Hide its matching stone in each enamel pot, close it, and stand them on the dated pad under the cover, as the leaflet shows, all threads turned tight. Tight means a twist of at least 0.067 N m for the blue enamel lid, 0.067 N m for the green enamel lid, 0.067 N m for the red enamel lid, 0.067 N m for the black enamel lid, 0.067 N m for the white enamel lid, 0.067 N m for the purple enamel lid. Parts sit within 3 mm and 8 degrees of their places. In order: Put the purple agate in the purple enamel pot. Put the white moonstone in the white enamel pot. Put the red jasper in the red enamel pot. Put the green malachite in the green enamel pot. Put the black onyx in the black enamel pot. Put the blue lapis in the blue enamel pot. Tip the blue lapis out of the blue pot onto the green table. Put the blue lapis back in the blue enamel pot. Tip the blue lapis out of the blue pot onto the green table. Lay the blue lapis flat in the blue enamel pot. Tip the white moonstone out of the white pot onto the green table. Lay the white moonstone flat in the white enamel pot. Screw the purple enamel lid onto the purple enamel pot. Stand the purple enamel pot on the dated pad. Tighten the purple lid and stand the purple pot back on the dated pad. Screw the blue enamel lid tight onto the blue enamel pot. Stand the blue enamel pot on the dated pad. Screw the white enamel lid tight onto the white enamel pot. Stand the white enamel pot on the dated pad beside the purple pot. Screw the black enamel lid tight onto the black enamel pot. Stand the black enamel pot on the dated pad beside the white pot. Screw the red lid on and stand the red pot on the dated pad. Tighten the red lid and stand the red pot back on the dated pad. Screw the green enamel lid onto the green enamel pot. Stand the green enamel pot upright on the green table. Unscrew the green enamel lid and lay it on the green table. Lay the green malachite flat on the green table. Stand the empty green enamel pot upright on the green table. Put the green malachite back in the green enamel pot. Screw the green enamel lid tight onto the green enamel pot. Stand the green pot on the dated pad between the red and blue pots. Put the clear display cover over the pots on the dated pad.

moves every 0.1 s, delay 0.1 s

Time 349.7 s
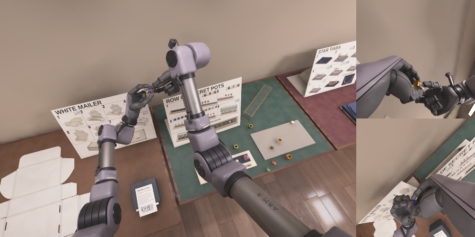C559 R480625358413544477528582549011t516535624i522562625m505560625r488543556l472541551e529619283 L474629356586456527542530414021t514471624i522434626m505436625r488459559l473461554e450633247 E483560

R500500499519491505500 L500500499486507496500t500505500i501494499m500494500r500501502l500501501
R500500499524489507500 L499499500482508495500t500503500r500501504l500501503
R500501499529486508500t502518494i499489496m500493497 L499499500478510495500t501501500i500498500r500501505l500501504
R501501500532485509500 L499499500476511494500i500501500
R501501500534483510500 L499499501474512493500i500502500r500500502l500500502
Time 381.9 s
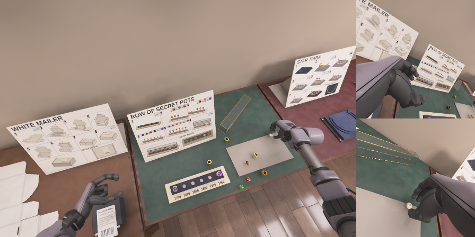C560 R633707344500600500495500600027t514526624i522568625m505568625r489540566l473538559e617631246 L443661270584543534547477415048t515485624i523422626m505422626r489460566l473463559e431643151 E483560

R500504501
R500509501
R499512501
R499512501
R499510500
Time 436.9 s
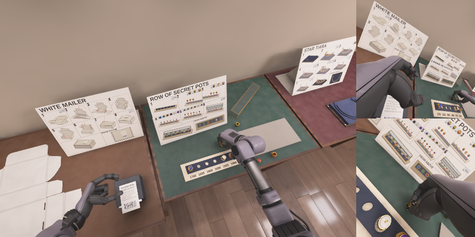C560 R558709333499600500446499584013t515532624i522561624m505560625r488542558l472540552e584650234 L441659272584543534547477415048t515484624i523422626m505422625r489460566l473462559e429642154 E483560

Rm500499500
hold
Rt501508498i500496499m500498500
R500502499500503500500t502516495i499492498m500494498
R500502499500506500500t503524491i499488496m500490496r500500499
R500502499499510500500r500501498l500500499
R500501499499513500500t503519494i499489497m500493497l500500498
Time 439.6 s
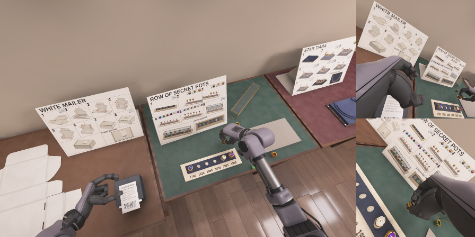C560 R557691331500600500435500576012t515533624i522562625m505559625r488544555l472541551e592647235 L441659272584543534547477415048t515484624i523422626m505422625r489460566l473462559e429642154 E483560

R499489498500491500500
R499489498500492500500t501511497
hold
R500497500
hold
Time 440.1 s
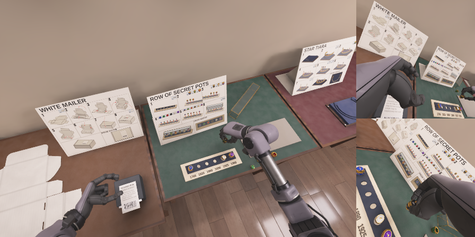C560 R557687331500600500427500569012t515534624i522562625m505559625r488544555l472541551e595645237 L441659272584543534547477415048t515484624i523422626m505422625r489460566l473462559e429642154 E483560

hold
hold
hold
R488502505497496506500 L494508511497497496500t500498500i500501500m500501500
R475502510494492511500 L487516523494495492500t501494500i500503500m500503500r500500499l500500499
R465498515493490515500 L483519534491494488500t500499500i500501500m500501500r500501500l500500501
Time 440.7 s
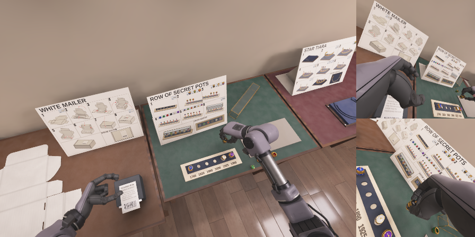C560 R556688331497600498426499568012t515534624i522562625m505559625r488544555l472541551e595645239 L441660273584542535548475416047t515484624i523422626m505422625r489460566l473462559e430643155 E483560

R462492515495490517500t501513496i499492497 L482519537490494486500r500500501l500500501
R460488513496489518500t501514495i499491497m500495498 L483519540489493484500r500500501
R458483514497489518500t502515495 L483518545488493482500
R456478516499489519500t502516495i499490497m500494498 L485514552486494480500
R456475516500489519500 L488509555486495479500
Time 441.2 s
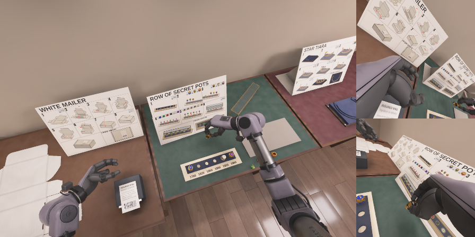C560 R535683337470595486417482553011t515534624i522561625m505559625r488544555l472541551e584645254 L432669293589525538546448428045t515483624i523423626m505423625r489460567l473462560e429649178 E483560

R456471516501489519500t502515495 L494502558485497476500
R457468517502490519500t502512496i499492497m500496498 L498495559485499476500
R458466516502491519500t502511497 L504487558485501476500
R458464517503492518500t502510497i499493498m500497499 L511480556485503477500
R461463516503492518500t502514495i499491497m500495498 L519473549485504479500
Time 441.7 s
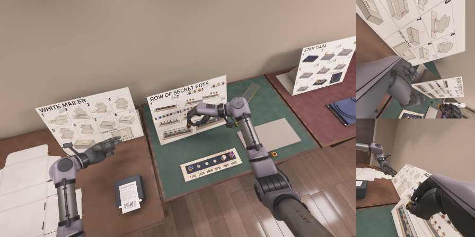C560 R511668345444580480420453537011t515534624i522561625m505559625r488544555l472541551e572640269 L429668323592495539518417447045t515483624i523423626m505423625r489460567l473462560e426646215 E483560

R462462515504492518500t501512496i499492497m500497498 L523469543486506481500
R464461515504493517500t501509498i500493498m500498499 L528465538487507484500
R465460515504494517500t501510497m500497499 L530463534489507486500
R469461513504494516500t502512497i499492498m500496499 L531464527490507488500
R472462511504495516500t501510497i499493498m500497499 L532465522490507490500
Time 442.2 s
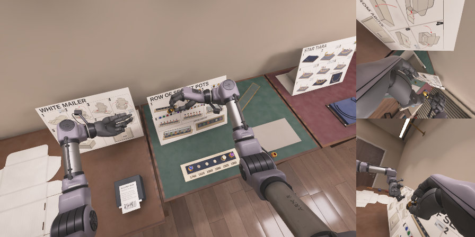C560 R491647353425561476434428523012t515533624i522561625m505559625r488544555l472541551e559630283 L442651345591473533484407467045t515483624i523423626m505423625r489460567l473462560e428630244 E483560

R474464511504495515500t501509497 L531465519491507492500
R477466510504496513500t501507498i500495498m500499499 L529468515493507493500
R479468508504497512500t501508498i500494498m500498499 L527471512494506494500
R483473507503498510500t501510497 L523475509495505495500
R490484504502499506500t502512497i499493498m500496499 L514485505497503497500
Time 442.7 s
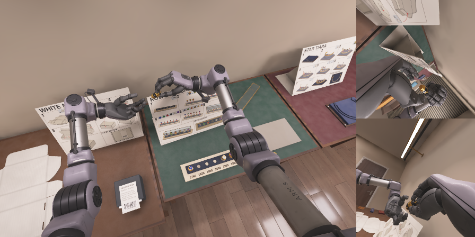C560 R477628358414542473453412512012t515533624i522561625m505559625r488544555l472541551e549616295 L457633354589463527466407484045t515483624i523423626m505423625r489460567l473462560e433617258 E483560

hold
hold
Rt501510497
Rt501509497m500497499 L499500501500500500500
Rt501508498i500493498m500498499
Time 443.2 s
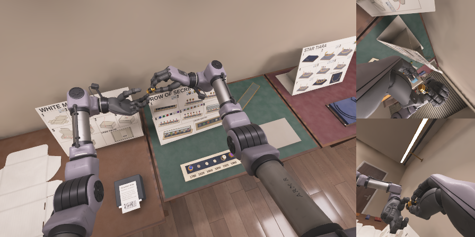C560 R474624359412538473458410510012t515534624i522562625m505559625r488544555l472541551e547611297 L461629355589461525463408488045t515483624i523423626m505423625r489460567l473462560e435614260 E483560

R500500500i500494498 L500500500
hold
hold
hold
L505497501t500499500i500502500m500501500
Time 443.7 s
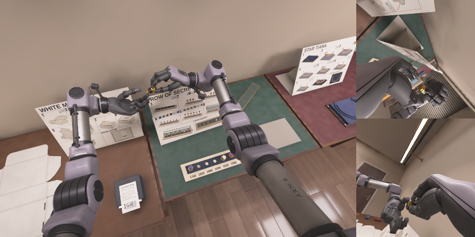C560 R474624359412538473458410511012t515533625i522561625m505559625r488544555l472541551e547611297 L461629355589461525463408488045t515483624i523423626m505423625r489460567l473462560e435614260 E483560

R500499500500501501500m500499499 L509495502t500495500i499506500m500505500
L512494503t500492500i499509500m500508500
Rt501508498 L511495503t500490500i499510500m500510500
Rt501509497m500498499 L509496502t500490500i499506500m500511500
Rm500497499 L507497502t500492500i499506500m500505500
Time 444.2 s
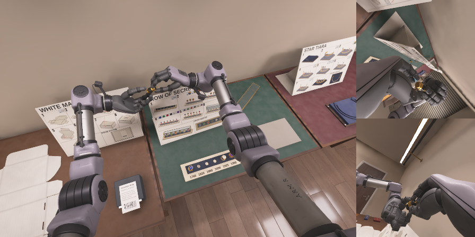C560 R474624359411538474459410511012t515533625i522561625m505559625r488544555l472541551e548612297 L465627356589461525463408488026t515474624i522433626m505433625r489460567l473462560e437615261 E483560

Rt501510497 L505499501t500498500m500504500
R500500500499501500500t501511497i499493498m500496499 L503499501501500500500i500501500m500501500
R500500500498501499500t501513496i499492497 Lt501493498i500505498m500505498r500500498l500500499
R500500499498501499500 L501500500502499500500t501487496i499507497m500506497r500500497l500500497
Rt502511497i499493498 Lt501491497i500505498m500504498r500500497
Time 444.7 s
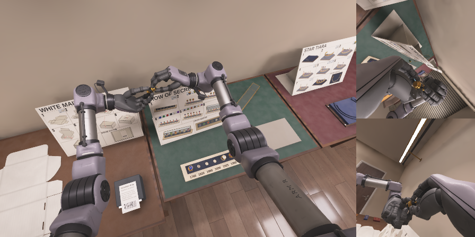C560 R475624359411538474458410513012t515534624i522561625m505559625r488544555l472541551e548614296 L467626357589461525464408487016t515469624i522438625m505439624r489460565l473462559e439615261 E483560

R500500500498501500500 L500500500502499501500t501490498i500505499r500500497l500500497
Lt501488496i499507498m500504498r500500497l500500498
R500500500498501500500 L500500500502499501500t501486496i499508498m500505498r500500497l500500498
R500500500494503498500t502510497m500497499 L500500499504498501500i499509497m500506498r500500497l500500498
R500500500490505497500m500498499 L500500499508496502500t501487496r500499497l500499498
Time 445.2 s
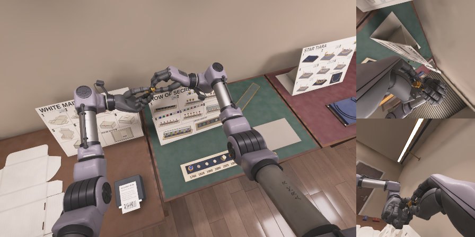C560 R474624359411537474458411516012t515533624i522561625m505559625r488544555l472541551e548616294 L467626357589462525465408483014t515468623i522438625m505439624r489460560l473462555e439617260 E483560

R500500499486507496500t502509497i500494498 L500500499511495503500t501488496r500499497l500499498
R500500499482509496500 L500500500513494503500i499508498l500499498
R500501499478510495500 L500500500516492504500t501488497m500505498r500499498l500499498
R500501499476512494500t501510498i499493498m500497499 L500500499518491505500
R500500499474513492500t502514496i499491497m500495498 L500500499520490505500
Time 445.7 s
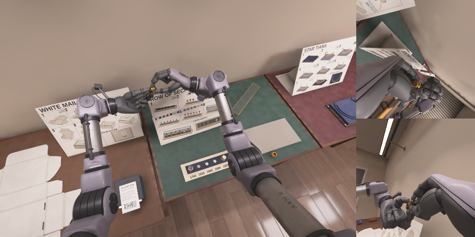C560 R474624359411537475455425548012t515533624i522561625m505559625r488544555l472541551e551628285 L467626357589461526474413459014t515468624i522438625m505440624r488458556l472461552e442624254 E483560

R499500500472514492500t502516495i499490497m500494498 L500499500522489505500t501490497i499507498m500504499r500499499l500499499
R499500500469515492500t502517494m500494497 L501500500524489506500
R500500499467516492500t502515495 L501500499525488507500r500499500
R500499499466517491500t502514496m500495498 L501500499525488507500t501492497i500506498
R499499500466517490500t502511497i499492497m500497499 L500500499525488506500t501493498m500504499
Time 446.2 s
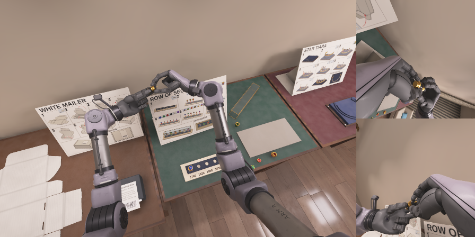C560 R475623359410538478465468588011t515534624i522561625m505559625r488544555l472541551e546637273 L467626356588461527495435424014t515468624i522438625m505439625r488457556l472460551e448634245 E483560

R499499501466517490500 L500500500525488506500m500503499
R499499501466516490500 L500500500525487506500t500491497m500504498
R499500500467516490500i500493498 L501501500525487506500
R499500500467516490500 L501501500525488506500i499507498
R499500500468515491500 L500501500524489506500t501489497i499508498m500505498
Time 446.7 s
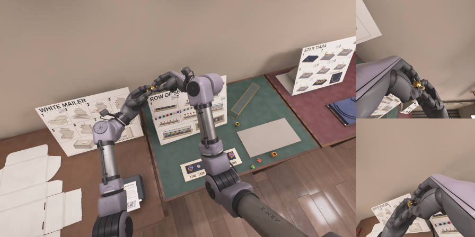C560 R475623359411541481493529596012t515533624i522561625m505559625r488544555l472541551e532635271 L467626356587459528519475405014t515468623i522438625m505439625r488457556l472460551e451638239 E483560

R499500501469514491500 L500501500523490506500t501487496i499509497m500506497
R499499501471513491500 L501501500522490506500
R498499501473512492500t502511497m500498499 L500501500520490506500m500506498
R499500500476510493500t502510497i500494498 L500500499517492505500
R499500500479509494500 L501501499515493504500
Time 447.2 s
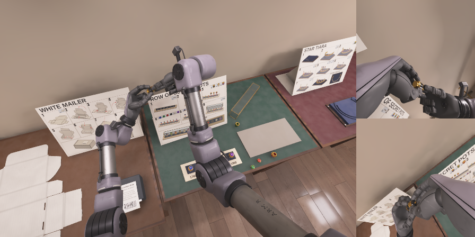C560 R474623359412543482520570568012t514533624i522561625m505559625r488544555l472541551e524625278 L467627356586457528537514408014t515467623i522438625m505439624r488457556l472460551e448637242 E483560

R499500500483507495500m500497499 L500500499513494503500
R499499501487505496500t503511497i500493498 L500500500510495503500
R499499500492502497500t503512496m500496498 L500500500506498502500
R500500500 Lt502490497i499508498
L500500499t502492498i500506498m500504498
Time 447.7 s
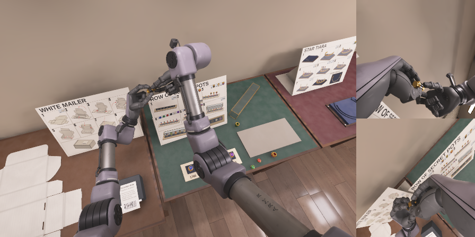C560 R474623359413545480532582548012t515534624i522561625m505559625r488544555l472541551e522618283 L467626356586457528543531416014t514467623i522438625m505439625r488457556l472460551e444632247 E483560

Rt503513496i499491497 Li499507498m500505498
R500500500500500500500t503515496m500495498 Lt501490497
Rt503516495i499490496 Lt501491498i500506499m500504499
L500500500499500500500t500497499i500502499m500501499
R500500500501499500500t503515495i499491497 Lt500501500i500500499m500499500
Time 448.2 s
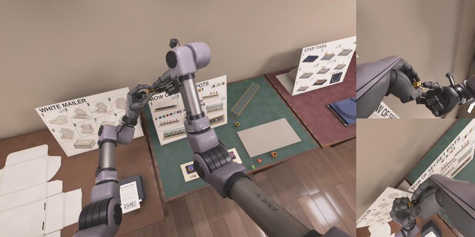C560 R474623359413545480532582548011t515534624i522561625m505559625r488544555l472541551e522618283 L467627356586457528543531415014t515468624i522438626m505439625r488457556l472460551e444631247 E483560

L501500500498501499500i500499500
R500500500503499501500t502509497i500493498m500498499 L501500500498502499500t500501500i500499500m500499500
R500501500507496502500 L500500500494503499500t500501500i500499500m500499500
R499501500513493503500 L500500500490505498500t500503500i500497500m500497500
R500500500519491505500t502511497i499492497m500497499 L500500499486507496500t500504500i500496500m500496500
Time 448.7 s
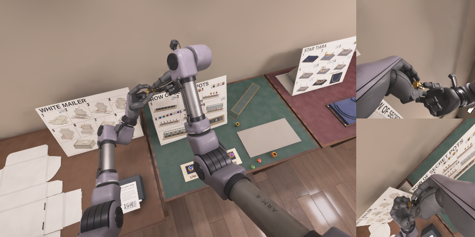C560 R474623359413545480528579555012t515533624i522561625m505559625r488544555l472541551e522619282 L467627356586457528541525412019t515470624i522436625m505437625r488457556l472460551e445633246 E483560

R500500499524489507500t502512497m500496499 L500500499482508495500t500502500
R501501499528487508500 L500499500479510494500i500499500m500499500
R501501499532485509500t501514495i499491497m500496498 L500499500476511493500t500501500i500499500m500499500r500502504l500501503
R500501500535483510500t501516495i499490497m500495498 L499498501474512492500m500498500r500501505l500501504
R500501500537482511500 L499499501471513492500t500502500r500501505l500501504
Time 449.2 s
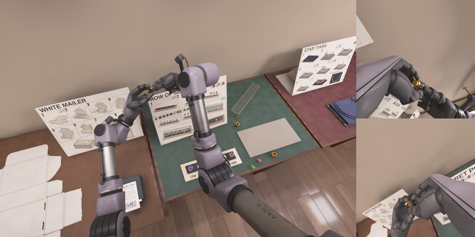C560 R474623359412543481502545589011t515534624i522561625m505559625r488544555l472541551e526629274 L468626356587458528525488404026t515473624i522432625m505433625r488458558l472460552e450638240 E483560

R501501500538482511500t502515495 L499500501470514492500r500501505l500501505
R501500501540481512500 L499499501469514492500t500501501r500501505
R501501501541480512500t502513496m500495498 L500499501469515492500r500501504l500501503
R501501501541480512500 L500499501469515491500l500501502
R500501501540480512500t502512496i499491497m500496498 L500500501469515492500m500500501
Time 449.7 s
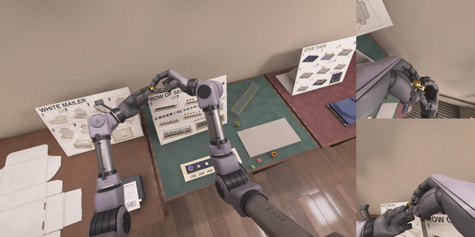C560 R474624359411540479467475591011t515534624i522561625m505559625r488544555l472541551e541637271 L467626356588460527496438421028t515475625i522432625m505432625r489460566l473462558e450636243 E483560

R500501501539481512500 L499500501470515492500
R501500502536482511500 L499499502472514493500
R501499502533483510500 L499499501475512493500
R501498502531485509500 L500499501477511494500
R501498501527487508500t501514496i499490497 L500500500480510495500
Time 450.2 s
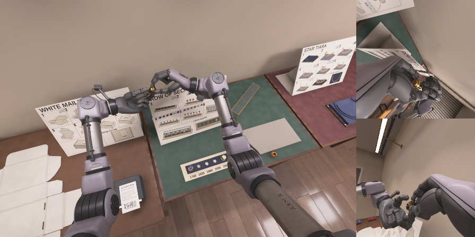C560 R474624359411538476455422543011t516534624i522561625m505559625r488544555l472541551e550629283 L467626357588461526471411464028t515475625i522432625m505432626r489460566l473462559e443626253 E483560

R501499500522489507500 L500499500484509496500
R500499500516491505500 L500499500488507497500
R500499500509494503500 L500500500493504498500
L500500500
Rt502510497i500493497m500498499
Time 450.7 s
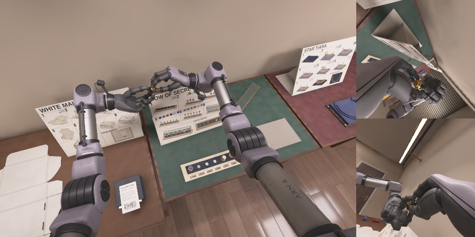C560 R474624359411537474459409511011t515534624i522561625m505559625r488544555l472541551e548613296 L467626357589461525463408488028t515475625i522432625m505432626r489460566l473462559e439615261 E483560

R500500499500500499500t501508498i500495498m500499500
Rt501507498
Rt501508497i500494498
Rt501509497m500497499
hold
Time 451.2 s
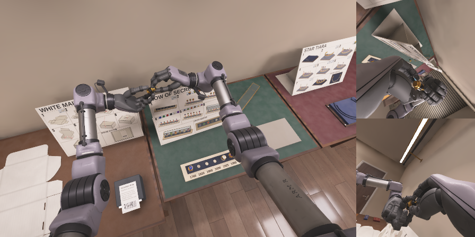C560 R474624359411538474459410511012t515533624i522561625m505559625r488544555l472541551e548613296 L467626357589461525463408488028t515475625i522432625m505432626r489460566l473462559e439614261 E483560

Rt501511497i499492498m500496499
Rt502513496m500496498 Lt500497500i500501500m500503500
L500501500t500494500i500505500m500506500
R500500500500501499500 L499502501501499501500t500494500m500506500
R500500500499502499500t501511497m500497499 Li500505500
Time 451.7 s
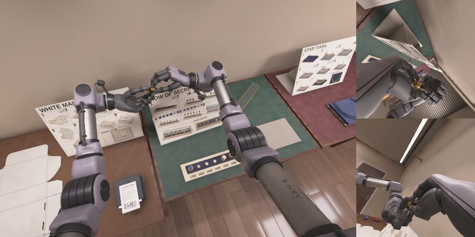C560 R474624359411538474458410511011t515534624i522561625m505559625r488544555l472541551e548613296 L467626357589461525463408488021t515471625i522434625m505436626r489460566l473462559e439614261 E483560

R500501499499502499500 L500501500502499501500t501496499i500501500m500502499
R500500500499501499500 Lt501491497i500503499m500504498r500500498l500500498
R500500500499501499500 L500500500502499500500r500500497
R500500500498501500500t502511497i500493498 Lt501493498r500500497l500500497
Rt502510497m500498499 L500500500501499501500t500492498i500505499m500504499r500500497
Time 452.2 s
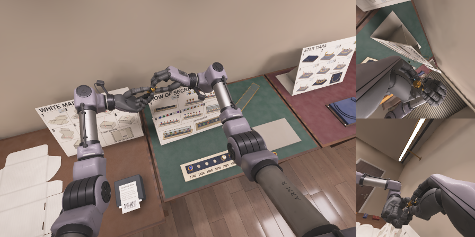C560 R474624359411539476457411514012t515533624i522561625m505559625r488544555l472541551e548616294 L467627357589461525464408484015t515467624i522436625m505439625r489460564l473462558e439616260 E483560

R500500500499501500500 L500500500502499501500t500491497i500506498m500505498r500500497l500500498
R500499501498501499500t502509498 L500499501r500500497l500500498
R500500500494503498500i500494498 L500499500504498501500t501491498r500500497l500500498
R500500500490505498500 L500499500508496502500m500504499r500499497l500499498
R500501499486507497500 L500500499511494503500t501489498l500499498
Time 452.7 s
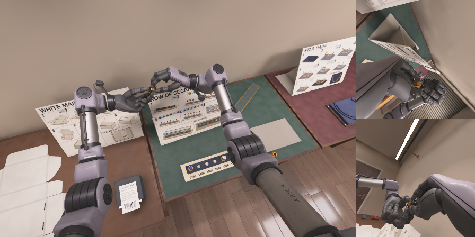C560 R474624359411539476456413521012t515533624i522561625m505559625r488544555l472541551e549619292 L467626357589462525467408479014t515468624i522437625m505439625r489460559l473462554e440618259 E483560

R500500499482508495500t501510497i500493498 L500500499513493503500t501490497r500499498l500499498
R499500499478510494500m500497499 L500500500516492504500t501491497i500505499r500499498l500499498
R500500499476512493500t502511497 L500500500518491505500t500494498i500503500m500503499r500499499
R500500499473513493500 L500500499521490505500t500495499r500499500l500499499
R500500499472514492500t502510497 L501500499522490505500t500496499l500499500
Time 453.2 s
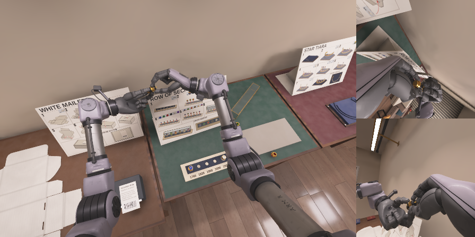C560 R474624359411540477454431557012t515534624i522562625m505560625r488544555l472541551e550631282 L467626357588462527478415451015t515467624i522436625m505439625r488458556l472461551e444627252 E483560

R499500499469515492500 L500500500523489506500m500502499r500500501l500500501
R499500499469516491500t502508498 L500500500523488506500t500497499i500502499r500501502
R499499500468517491500 L500500500524488506500r500501503l500501502
R500499500466517490500 L501500500526487507500l500501502
R500500500465517490500 L500501500526487507500t501495499
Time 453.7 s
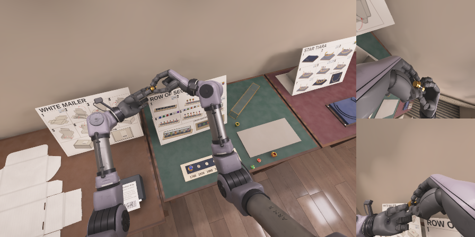C560 R474623359411540479469480593012t515533625i522562625m505559625r488544555l472541551e543637271 L467626357587460528500442418016t514469624i522437625m505439625r488459559l473461553e449635244 E483560

R499500500466516490500 L501501500525487507500t501492498i500503499m500503499
R499499500466516490500t501508498i500494498m500498499 L500501500525488506500t501490498i500504499r500499498l500499499
R499499500467515490500 L500500500524489506500t501489497i500505499m500504499l500499498
R499499501469515491500 L500501500523489506500r500499497
R499499500470514491500 L501501500522489506500t500492498l500499498
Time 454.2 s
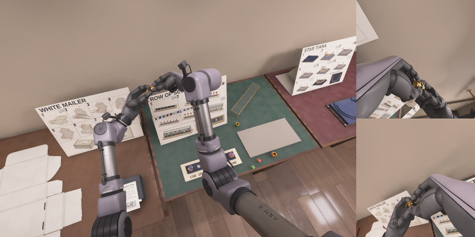C560 R474623359412543479498541591012t515533625i522561625m505559625r488544555l472541551e530632272 L467626357586458528524484404014t515468624i522437625m505439625r488458558l472460552e451638239 E483560

R499500500472513492500t502510497i500493498 L501501500521490506500t500493498i500504499m500503499
R499499500474512492500 L501500500520491506500t500495499i500503499
R499499501477510493500m500497499 L500500500518492505500t500496499i500502499m500502499r500500501l500501501
R499500500480509494500 L500500500515493504500r500501502l500501502
R500500501484507495500 L500500500512494504500t500496499m500501500
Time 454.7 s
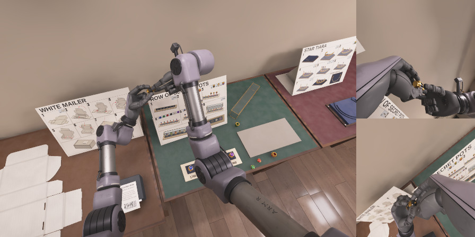C560 R474623359413544479523575562012t515534624i522561625m505560625r488544555l472541551e523622280 L467627357586456528539520410015t515468624i522437625m505439625r488457557l472460552e446635243 E483560

R500500500487506496500 L500500500510495503500t500497499r500501502l500501502
R500500500492503498500 L500500500506497502500t500496499
Lm500502499
R500500500 Lt500495499r500500501
hold
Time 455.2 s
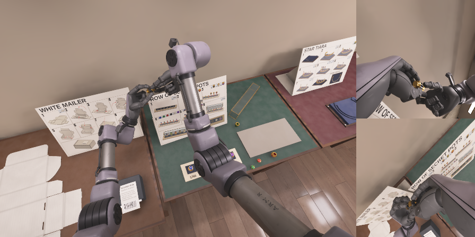C560 R474623359413545478531583547012t515534624i522561625m505560625r488544555l472541551e522617284 L467627357586457528544531416016t515468624i522437625m505439625r488459559l473461554e444631248 E483560

Lt500496499
R500500500501500500500 Lt500499500i500501500m500501500
L501500500499501499500t500501500i500499500m500499500r500500499
R500500500501499500500
R500500500503499501500 L501500500498501499500t500501500i500499500m500499500
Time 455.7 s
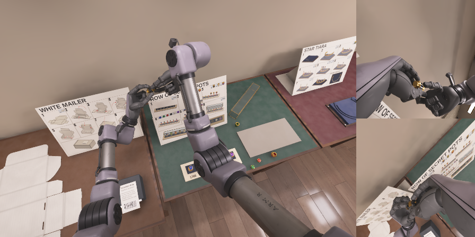C560 R474623359413545478530582548012t515534624i522562625m505559625r488544555l472541551e522617284 L467627357585456528543530415017t515469625i522436625m505438626r488459559l473461554e444631248 E483560

R500500500507497502500 L500500500494503499500t500501500i500499500m500499500
R500501499513494503500 L500500499490505498500t500503500i500497500m500497500
R500500500519491505500 L500500499486507496500t500505500i500495500m500494500r500501502l500500502
R500500500524489507500 L500500500482508495500r500501505l500501503
R501500500528486508500 L500499500478510494500r500501505l500501504
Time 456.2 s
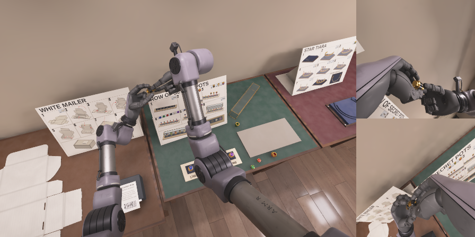C560 R474623359413545479520571567012t515534624i522562625m505559625r488544555l472541551e523621280 L468627356586457527537514408026t515473625i522432625m505433626r489459560l473462555e446635243 E483560

R501501499532484509500 L499499500476511493500i500500501r500500504
R501501500535483510500 L499499501473512492500r500500503l500500502
R500501500538482511500 L499499501471513492500i500501500
R501501500540481512500 L499499501470514492500l500500501
R501501500540481512500 L500499501469515492500
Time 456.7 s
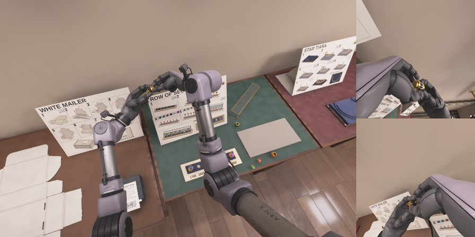C560 R474623359412543479486520597012t515534624i522562625m505559625r488544555l472541551e531633272 L467626356587459528515468407029t515475625i522431625m505431626r489460566l473462559e451638239 E483560

R501500500541481512500 L500499501468515492500
R500500500541480512500 L500499501469515491500
R500501501540480512500 L499500501470515491500
R501501502538481512500 L499500501471514492500
R501500502536482511500 L499499501472514493500
